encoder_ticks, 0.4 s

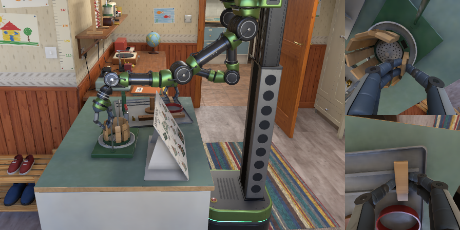R joints 10 -12 116 17 -67 154, 455 -247 28, 0 0 -100, -97 -26 0, 25, tips 0 -23 145, 12 20 147, -12 19 147. L joints 14 50 44 -15 -63 -152, 767 419 121, -8 -7 -99, 78 62 -10, 5, tips 0 13 145, 12 -9 147, -12 -9 146. Torso joints 640. Base. Camera 416 1827 790, 1 -92 -39, -100 -2 2
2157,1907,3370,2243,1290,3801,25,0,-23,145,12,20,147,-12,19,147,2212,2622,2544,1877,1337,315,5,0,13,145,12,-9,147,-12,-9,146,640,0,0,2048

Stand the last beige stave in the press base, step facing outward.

2155,1914,3389,2244,1259,3807,8,0,-11,142,12,11,144,-12,10,144,2211,2616,2594,1882,1294,304,26,0,26,145,12,-23,147,-12,-23,146,640,0,0,2048
